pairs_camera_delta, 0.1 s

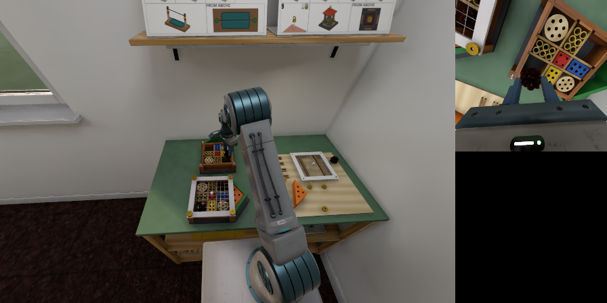R 1 -2 882, 0 70 72, -58 -58 57, 38. Base. Camera 772, 0 -70 -72

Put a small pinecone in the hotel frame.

position x=-7 y=+6 z=+11 rotation rx=+0.1 ry=+0.1 rz=+0.3 grip=-10 | base forward=+0 left=+0 turn_left=+0.0
